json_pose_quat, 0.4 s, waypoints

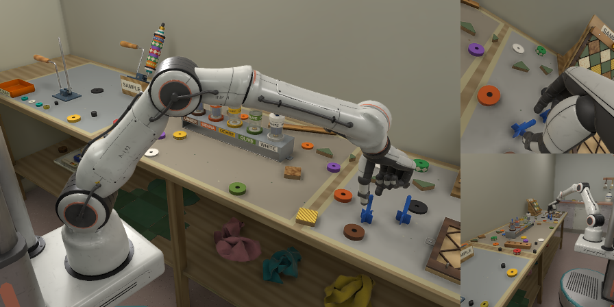R 644 -437 895, 0 0 -100, 99 -14 0, 24, tips 21 34 177, 21 98 178, 9 62 105, -14 57 94, -30 55 85. Base. Camera -250 -747 1518, 63 59 -50, 69 -73 1
{"arm": {"position": [0.644, -0.437, 0.895], "rotation": [0.000, 0.755, 0.655, 0.001], "gripper": 0.024, "thumb": [0.021, 0.034, 0.177], "index": [0.021, 0.098, 0.178], "middle": [0.009, 0.062, 0.105], "ring": [-0.014, 0.057, 0.094], "little": [-0.030, 0.055, 0.085]}, "base": [0.000, 0.000, 0.000]}

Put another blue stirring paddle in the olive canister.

{"arm": {"rotation": [0.000, 0.755, 0.656, 0.002], "gripper": 0.017, "thumb": [0.021, 0.040, 0.176], "index": [0.021, 0.093, 0.178], "middle": [0.008, 0.062, 0.106], "ring": [-0.014, 0.057, 0.093]}}
